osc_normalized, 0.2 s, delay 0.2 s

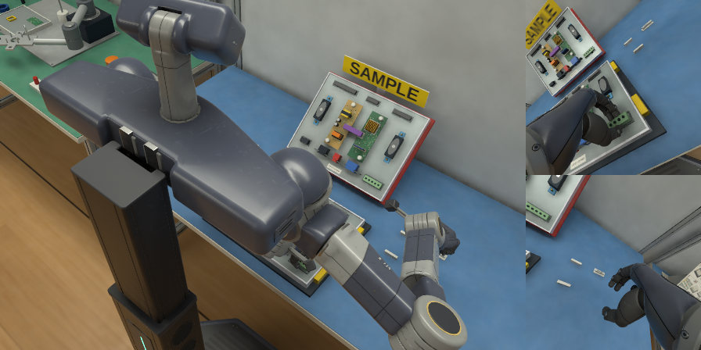R 422 -404 953, 0 0 -100, 98 -21 0, 40, tips 15 20 124, 24 74 125, 6 74 125, -10 40 66, -21 39 59. L 258 -140 850, 1 -1 -100, -100 5 -1, 14, tips 15 -32 124, 23 -61 125, 6 -61 125, -10 -43 56, -22 -42 51. Base. Camera -387 -515 1978, 54 43 -73, 63 -78 1

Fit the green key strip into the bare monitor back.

[0.000, 0.000, 0.000, 0.000, 0.000, 0.000, 0.17, 0.000, 0.000, 0.000, 0.000, 0.000, 0.000, 0.000, 0.000, 0.000, 0.000, 0.000, 0.000, 0.000, 0.000, 0.000, -0.002, 0.000, -0.013, 0.000, 0.000, 0.000, 0.99, 0.000, 0.000, 0.000, 0.000, 0.000, 0.000, 0.000, 0.000, 0.000, 0.000, 0.000, 0.000, 0.000, 0.000, 0.000, 0.000, 0.000, 0.000]
